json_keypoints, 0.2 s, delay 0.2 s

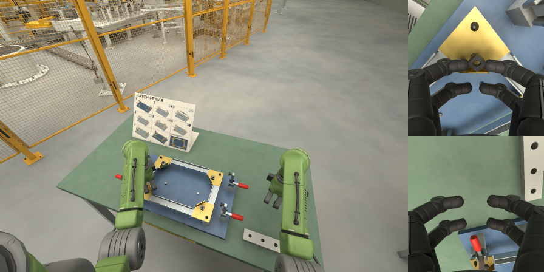R 455 -265 990, 0 0 -100, -87 50 1, 29, tips 18 -23 131, 18 22 130, -18 23 130, -18 -22 130. L 499 288 949, 0 0 -100, 87 50 0, 18, tips 19 18 130, 18 -16 131, -18 -13 129, -18 13 129. Base. Camera 115 5 1675, 71 5 -70, 6 -100 0
{"right": {"points": [455.6, -265.7, 1110.2, 476.3, -277.5, 990.0, 433.8, -253.1, 990.3], "thumb": [18.3, -22.9, 130.7], "index": [18.4, 22.2, 130.0], "middle": [-18.4, 22.7, 130.4], "ring": [-18.4, -21.9, 130.3]}, "left": {"points": [500.0, 287.2, 1069.0, 515.9, 297.1, 949.0, 483.0, 278.2, 949.1], "thumb": [18.5, 17.6, 130.3], "index": [18.4, -16.3, 130.7], "middle": [-18.4, -12.8, 129.4], "ring": [-18.4, 12.8, 129.3]}, "base": [0.0, 0.0, 0.000]}

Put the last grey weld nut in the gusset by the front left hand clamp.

{"right": {"points": [455.3, -265.7, 1110.3, 476.1, -277.5, 990.1, 433.6, -253.1, 990.4], "thumb": [18.3, -22.7, 130.7], "index": [18.4, 22.8, 130.1], "middle": [-18.4, 22.1, 130.4], "ring": [-18.4, -22.1, 130.4]}, "left": {"points": [498.3, 284.1, 1068.5, 507.8, 290.1, 948.5, 487.6, 279.0, 948.6], "thumb": [18.5, 15.2, 129.2], "index": [18.4, -12.4, 129.2], "middle": [-18.4, -13.1, 129.6], "ring": [-18.4, 13.1, 129.4]}, "base": [-0.1, 0.0, 0.000]}
